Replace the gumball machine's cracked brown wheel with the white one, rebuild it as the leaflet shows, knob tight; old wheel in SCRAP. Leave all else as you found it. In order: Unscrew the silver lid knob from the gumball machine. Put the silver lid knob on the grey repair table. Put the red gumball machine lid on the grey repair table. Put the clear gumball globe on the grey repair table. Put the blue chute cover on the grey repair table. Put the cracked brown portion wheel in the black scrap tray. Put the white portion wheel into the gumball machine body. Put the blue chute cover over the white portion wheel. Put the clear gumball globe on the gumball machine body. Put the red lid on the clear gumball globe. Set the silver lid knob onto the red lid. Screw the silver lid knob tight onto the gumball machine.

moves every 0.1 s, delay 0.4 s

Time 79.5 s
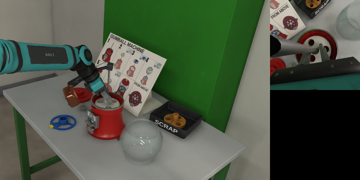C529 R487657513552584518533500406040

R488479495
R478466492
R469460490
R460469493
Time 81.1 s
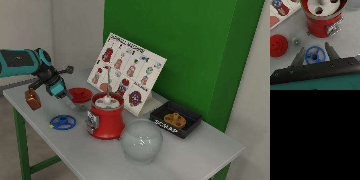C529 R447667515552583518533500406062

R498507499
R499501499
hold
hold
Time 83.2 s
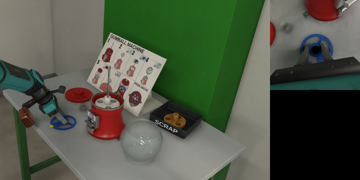C529 R440689517552584518533500406038

R504432498
R507430498
R512430498
R516431498
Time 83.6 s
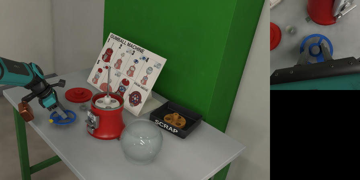C529 R440682517552584518533500406038

R521432497
R525434497
R529436497
R533438497
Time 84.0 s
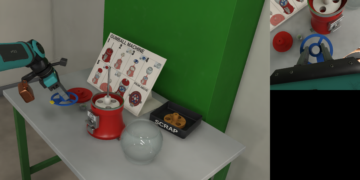C529 R443655517551584518533500406038

R537440496
R540442495
R544445495
R548450495
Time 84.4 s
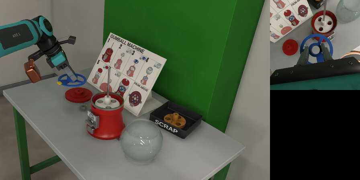C529 R452632516551584518533500406038

R552459495
R552472494
R545498494
R534523495
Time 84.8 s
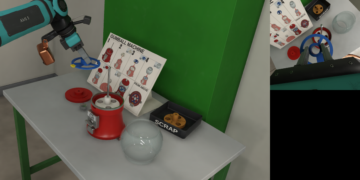C529 R466612515551584518533500406038

R520546497
R508560498
R501568499500500500500
R499569499
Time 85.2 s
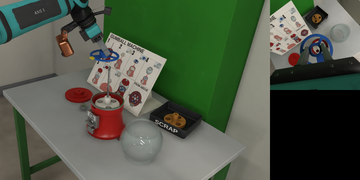C529 R484605513551584518533500406038

R499564499
R499556499
R499542499
R498529499
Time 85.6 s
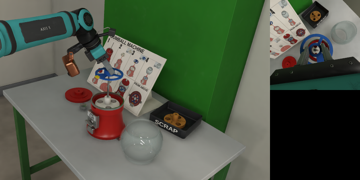C529 R487626513552584518533500406038

R499515499
hold
hold
R499499499
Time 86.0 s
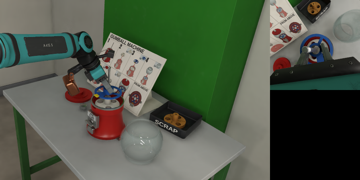C529 R487645513552584518533500406038

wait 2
R500502499
R500505499
R500507499
R499506499
R499504499
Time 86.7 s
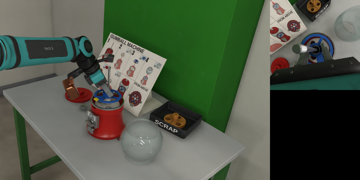C529 R487648513551584518533500406038

hold
hold
hold
R499505499
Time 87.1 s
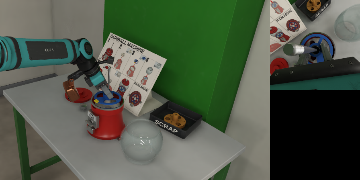C529 R487651513552584518533500406038

R499512499
R499516499
R500514499
R499508499
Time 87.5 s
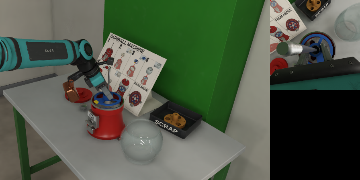C529 R487651513551584518533500406038

R499504499
hold
hold
R500501499500500500524
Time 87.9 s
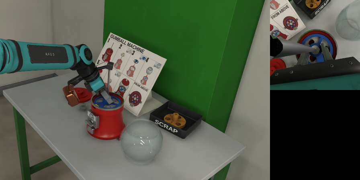C529 R487657513552584518533500406038

hold
hold
hold
R496493498
R491485497
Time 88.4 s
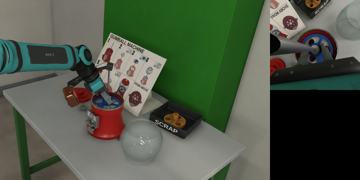C529 R487657513552584518533500406039

R484473494
R478463491
R478462483499501502500
R484467470499502505500
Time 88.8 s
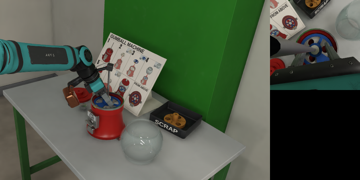C529 R487657513552584518533500406062

R497479456497504509500
R511490445496506513500
R524499443496508516516
R535504446496509517500
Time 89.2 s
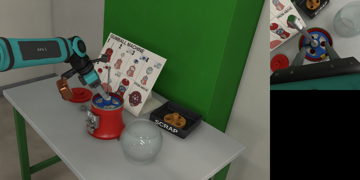C529 R481646510551584518533500406062

R544508452496509517500
R551511460496509517500
R555514467496509517500
R558516475496509517500
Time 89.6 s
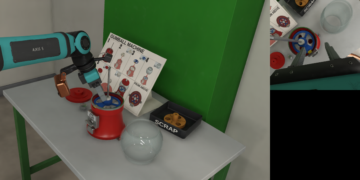C529 R483642493540591512527500404062

R557519482497508517500
R554523489498508515500
R543524494498506511500
R527523497499504506500
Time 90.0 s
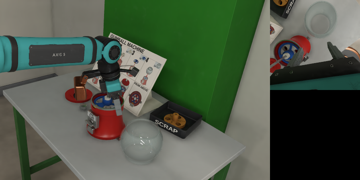C529 R499645479521598505517501401078

R513517498
R504509499
hold
R500500500
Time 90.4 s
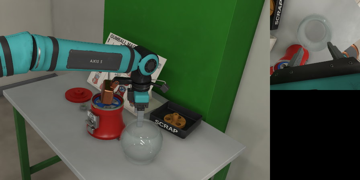C529 R518653475502600501508500400078

hold
hold
hold
hold
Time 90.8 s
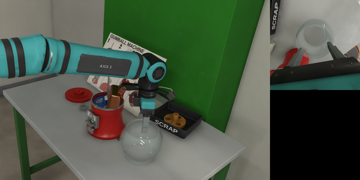C529 R522657474500600500506500400078

R499499500
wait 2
R499507500
R499515500
R499520500
R499518500
R499511500
R499505500500500500532
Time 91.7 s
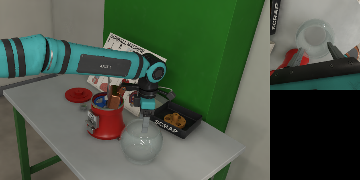C529 R522658474500600500506500400078

hold
R499500499
R500500499
hold
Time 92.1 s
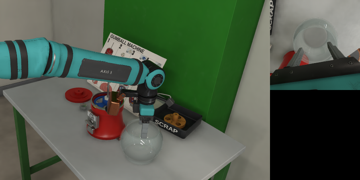C529 R522664475500600500506500400078

hold
R499498500
R499489500
R499476499
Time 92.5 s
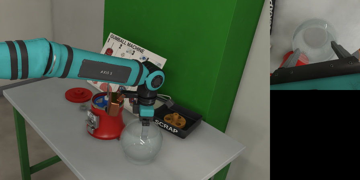C529 R522665475500600501507501400101

R499456499
R499442500
R498433501500499500500
R497431503500497500500
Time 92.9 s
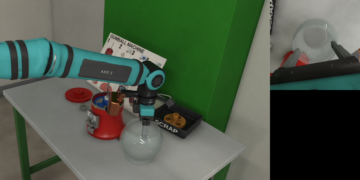C529 R522664475500600500507500400101

R494431506500496500500
R490433510500495500500
R486434514500494500500
R482436518500494500500
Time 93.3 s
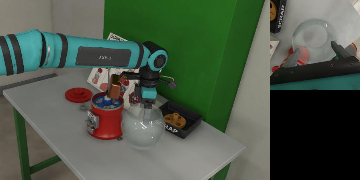C529 R521644475500600500507500400101

R479438522500494499500
R476441525500494499500
R472443528500494500500
R470446531500494500500
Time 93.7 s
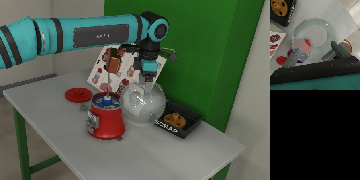C529 R518621479500600500514500401101

R467450534501494500500
R465453537501494500500
R462458539501494500500
R461464541500494500500
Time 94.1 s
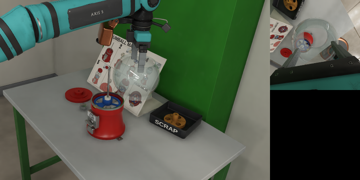C529 R509600488500600499521499402101

R462478539500495500500
R466494535
R476519524501498500500
R486540514
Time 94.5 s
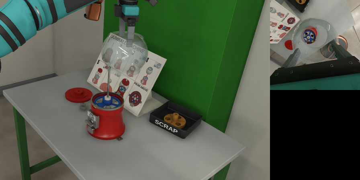C529 R497584501500600500528500404101

R494557505
R497564500
R499567498
R500566498
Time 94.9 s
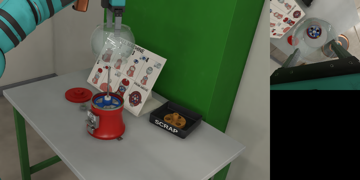C529 R486585512500600499531499405101

R500560498
R499553498
R499540498
R499528499
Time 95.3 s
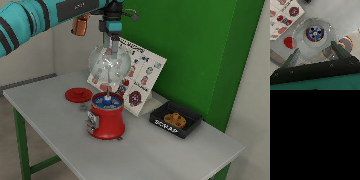C529 R485607513500600500532500405101

R499514499
hold
hold
hold
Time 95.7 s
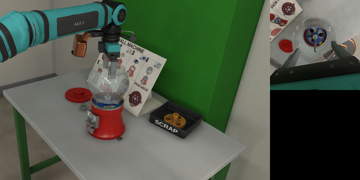C529 R485626513500600500532500405101

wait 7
R499498499500499500500
R498499499
R498502499
R499504499
R500505499
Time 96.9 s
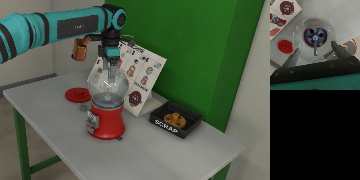C529 R485628513500600500532500405101

R500505499
hold
R499501498
hold
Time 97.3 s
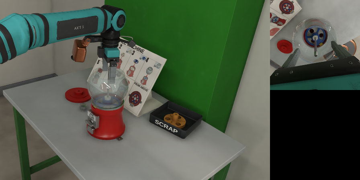C529 R485630513500600500533500405101

hold
hold
hold
hold
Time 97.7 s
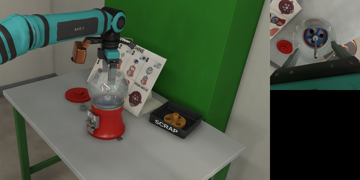C529 R485631513500600500532500405101

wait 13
R499499499499500500490
R499499499499500500490
R499499499500500500488
R500499499500500500500
hold
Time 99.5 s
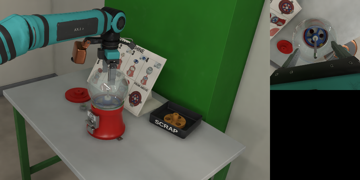C529 R485631513500600501532500405099

hold
R499494499
R499484499
R499470499
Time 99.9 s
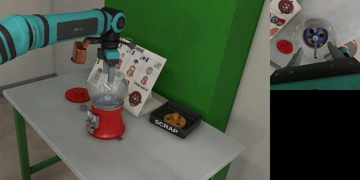C529 R485631513500600500532500405079

R500455499
R498449502
R494454508
R488469518
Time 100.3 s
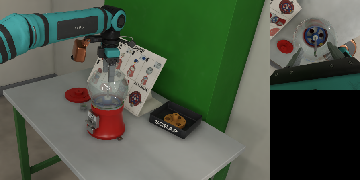C529 R485628513500600500532500405079

R480490532
R473508543500500500487
R469522548
R469530548
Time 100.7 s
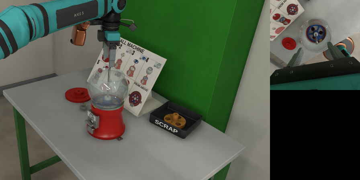C529 R484612515500600500532500405079

R470534545
R471536544
R472538543
R472540543
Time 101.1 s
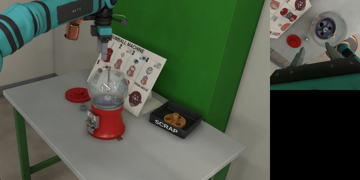C529 R475615529500600499532499405066

R473542542
R474543540
R475545538
R476547537
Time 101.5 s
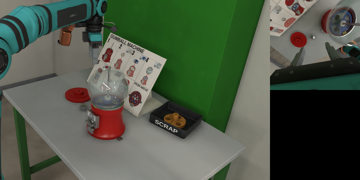C529 R465628545500600499532499405066

R477549535
R478551532
R480553529
R484554524
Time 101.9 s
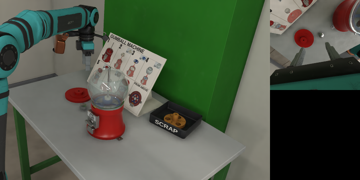C529 R455644560500600499532499405066

R488554518
R492547512
R495536505
R498523501
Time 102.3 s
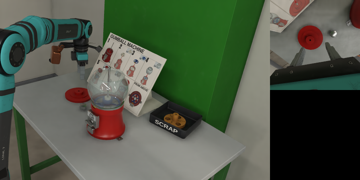C529 R448663571500600499532499405066

R499510499
hold
hold
hold
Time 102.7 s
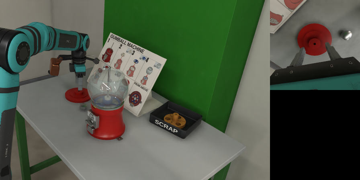C529 R445679576500600500532499405066

hold
hold
hold
R500498498
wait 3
R499506500
R499514501
R499518501
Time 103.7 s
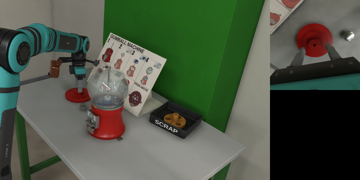C529 R445681575500600500532500405066

R500517500
R500510499
hold
hold
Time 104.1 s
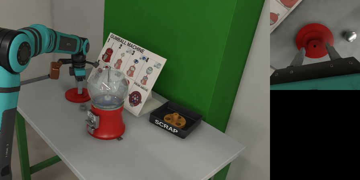C529 R445684576500600500532500405066

R500498499500500500460
R500498499500500500460
R500498499500500500460
R499498499500500500460
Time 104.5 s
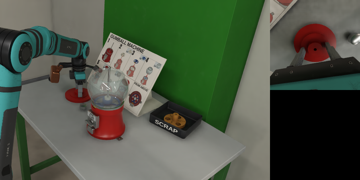C529 R445688576500600500532500405066

R499496499
R499487499
R500473498
R500455498
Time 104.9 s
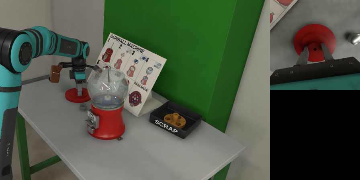C529 R445688576500600500532500405041

R501440497
R503432494
R506430489
R510431483
R514434477
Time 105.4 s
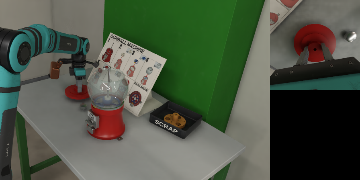C529 R445681576500600500532500405041

R517437471
R519440467
R522443463
R525447459
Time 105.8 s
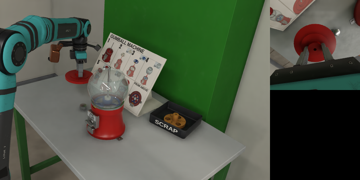C529 R447657573500600500532500405041

R527451456
R528454453
R529457451
R530460449
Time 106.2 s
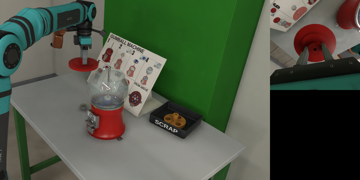C529 R454636562500600500532500405041

R532464447
R533467446
R534473444
R534480444
